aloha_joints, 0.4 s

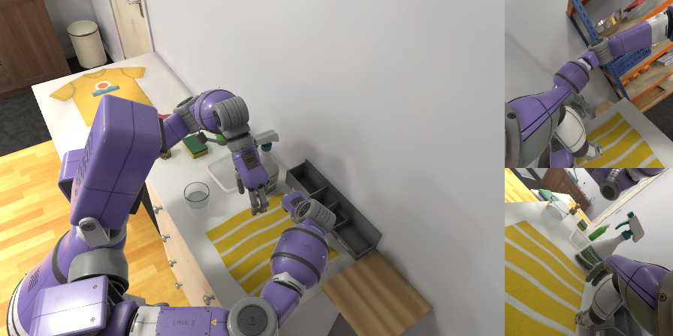R joints 121 20 -91 73 123 -56 -65, 568 72 1057, 25 16 -96, -27 96 9, 60, tips 15 9 125, 24 84 126, 6 85 125, -10 40 67. L joints 120 40 -55 110 104 -84 5, 421 43 1214, 2 -5 -100, -34 94 -5, 59, tips 15 -10 124, 24 -84 126, 6 -84 125, -10 -40 66. Torso joints 434. Base. Camera 295 -512 1955, 15 66 -74, 98 -20 2
[2.096, 0.703, -0.953, 1.920, 1.823, -1.473, 0.089, 0.62, 0.015, -0.010, 0.124, 0.024, -0.084, 0.126, 0.006, -0.084, 0.125, -0.010, -0.040, 0.066, 2.107, 0.341, -1.587, 1.273, 2.139, -0.975, -1.142, 0.63, 0.015, 0.009, 0.125, 0.024, 0.084, 0.126, 0.006, 0.085, 0.125, -0.010, 0.040, 0.067, 0.434, 0.000, 0.000, 0.000]

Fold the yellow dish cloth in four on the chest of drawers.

[1.908, 0.748, -1.069, 2.128, 1.616, -1.302, 0.169, 0.62, 0.015, -0.010, 0.124, 0.024, -0.084, 0.126, 0.006, -0.084, 0.125, -0.010, -0.040, 0.065, 2.022, 0.104, -1.571, 0.828, 2.196, -1.240, -1.366, 0.63, 0.015, 0.009, 0.125, 0.024, 0.084, 0.126, 0.006, 0.085, 0.125, -0.010, 0.040, 0.067, 0.434, 0.000, 0.000, 0.000]
